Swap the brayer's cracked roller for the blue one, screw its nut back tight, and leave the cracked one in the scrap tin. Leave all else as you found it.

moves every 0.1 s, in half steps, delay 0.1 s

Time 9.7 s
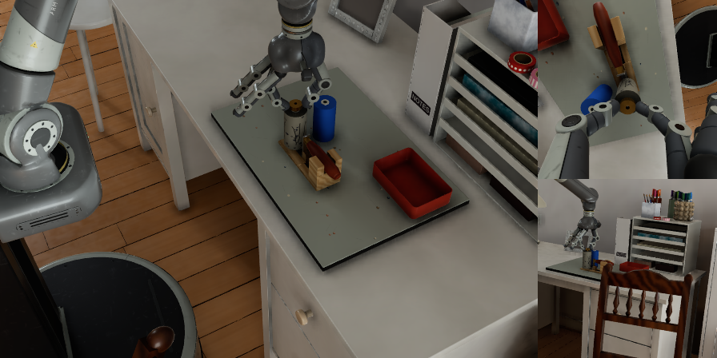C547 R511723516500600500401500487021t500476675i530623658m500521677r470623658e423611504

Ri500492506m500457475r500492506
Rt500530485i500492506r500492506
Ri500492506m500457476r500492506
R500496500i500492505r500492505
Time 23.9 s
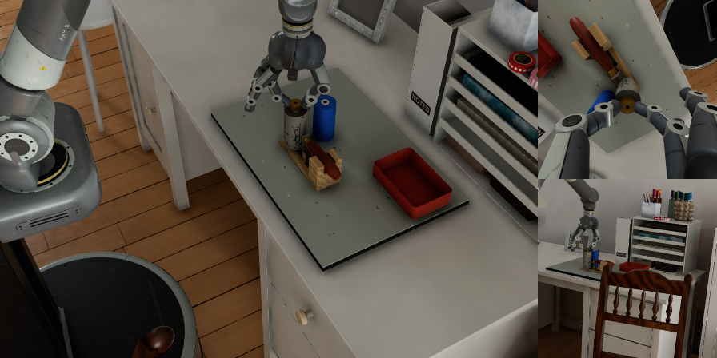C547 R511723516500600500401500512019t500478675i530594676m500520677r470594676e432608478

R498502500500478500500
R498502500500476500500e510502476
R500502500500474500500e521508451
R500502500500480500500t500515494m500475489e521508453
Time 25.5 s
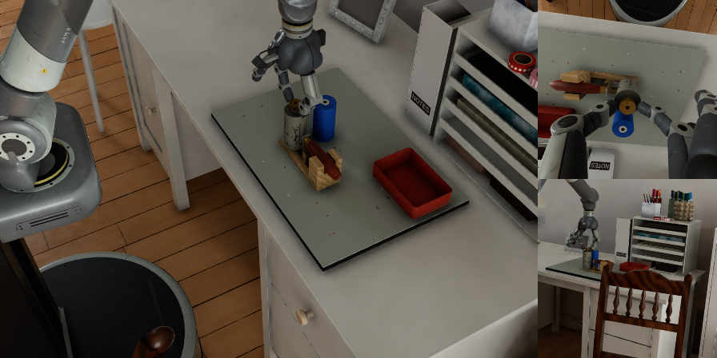C547 R511723516500600500465500594033t500471675i530616664m500527678r470620662e432608478

R500500498500604500500i500506495m500501500r500505496
R498500498500604500500i500503497r500505496
R498500500500604500500r500503497
R500500500500602500500
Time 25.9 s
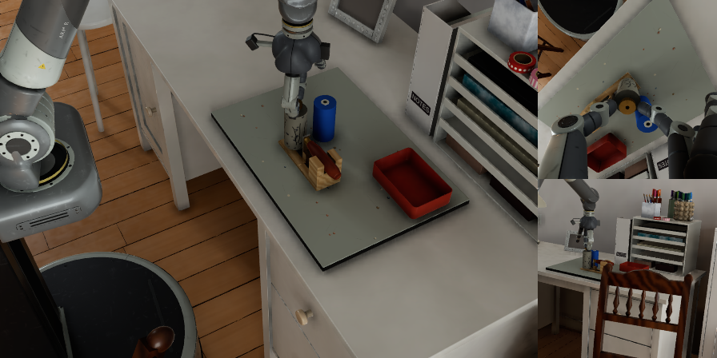C547 R511723516500600500543500590035t500470676i530624658m500528678r470624657e431608482

R500500500500604500500r500501499
R500500500500604500500r500503497
R500500502500604500500r500504496
R500500502500602500500
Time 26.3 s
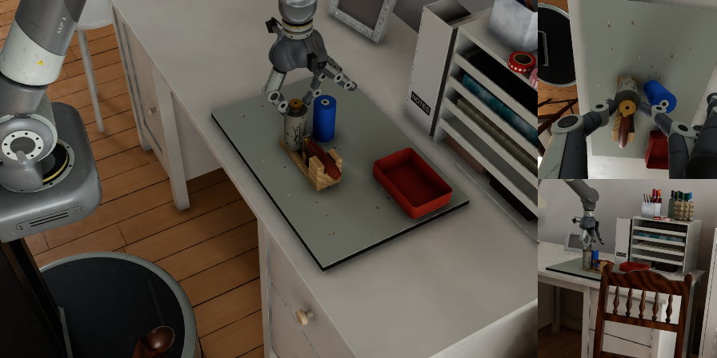C547 R511723516500600500595500532035t500470676i530624657m500528678r470622659e429608486

R500500500500604500500
R500500500500604500500r500504496
R500500500500604500500
R500500500500604500500
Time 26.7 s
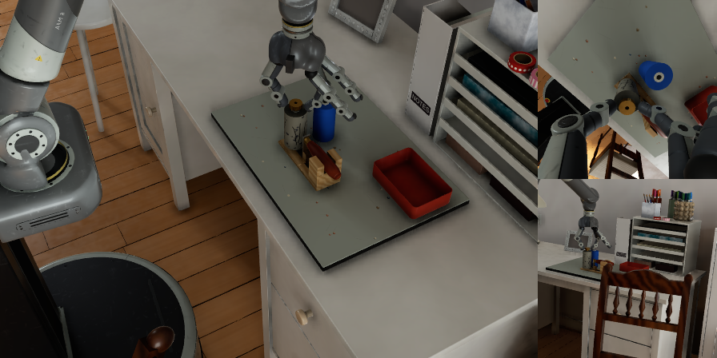C547 R511723516500600500589501455035t500470676i530624657m500528678r470622660e428608490

R498500498500604500500
R500500498498602500500
R500500500498604500500
R500500502500604500500
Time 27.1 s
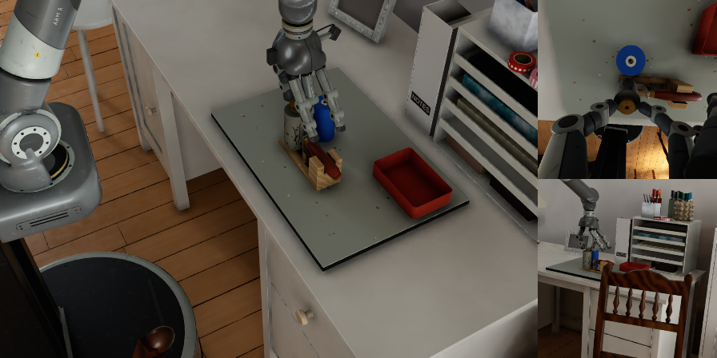C547 R511723516500600500530500405035t500470676i530624657m500528678r470622660e426609494

R500500500500604498500
R500500500500602500500
R500500500500602500500
R500500500500604500500
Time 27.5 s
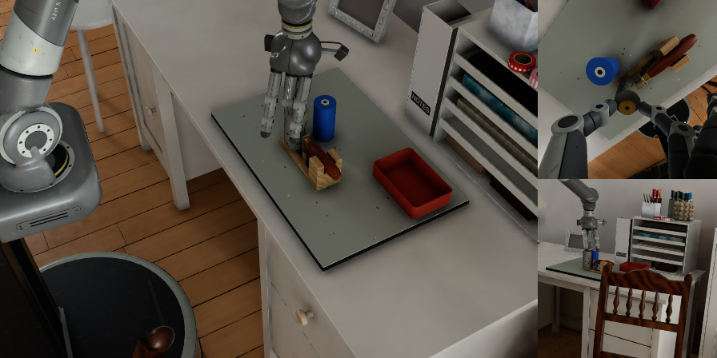C547 R511723516500600500453500412035t500470676i530624657m500528678r470622660e424610499

R500500500500604500500e493506521
R500500500500604500500
R500500500500604500500
R500500500500580500500t500505500m500492500r500503497
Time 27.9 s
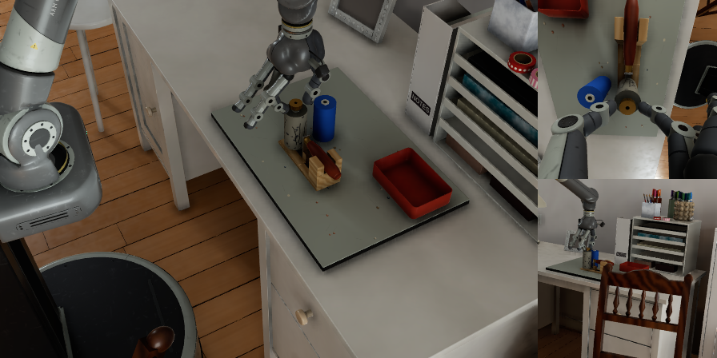C547 R511723516500600501404500472035t500470676i530624657m500528678r470622660e422611505

R500500500498536500500m500490500
Rt500505500m500496500
Rt500505500
Rt500505500
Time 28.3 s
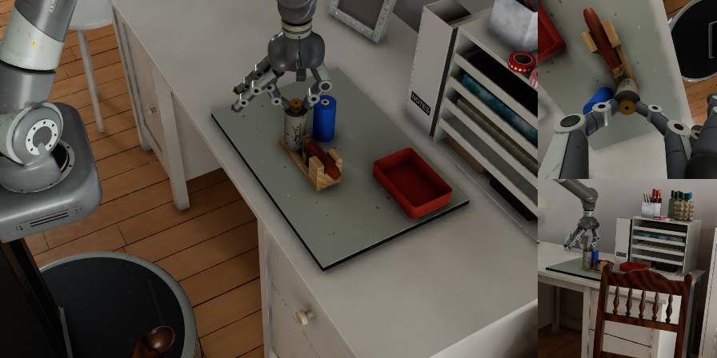C547 R511723516500600500400500498025t500474676i530624657m500522678r470621660e422612506

Rt500511496i500498502m500482494r500502498
Rt500521490i500495504m500464483r500498501
R500500500500476500500t500530484i500493506m500452472r500495504
R500498500500434500500t500529485i500492506m500454474r500493505
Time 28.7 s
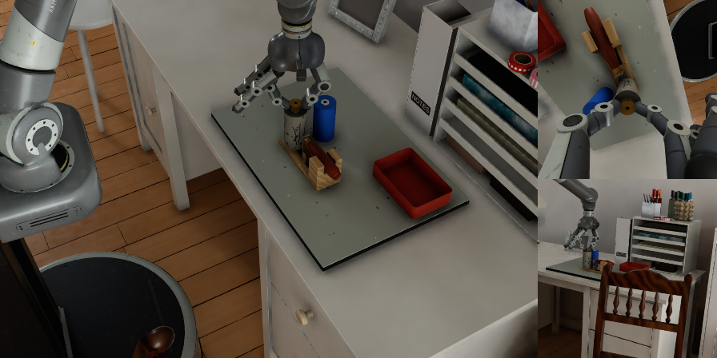C547 R511723516500600500400500491019t500478675i530620660m500520677r470616664e422612506

R500498500500406500500t500530486i500492506m500454474r500495504
R500498500500398500500t500529486i500492506r500497502
R500498500500396500500i500492505r500499500
R500498500502394500500i500492505r500499501
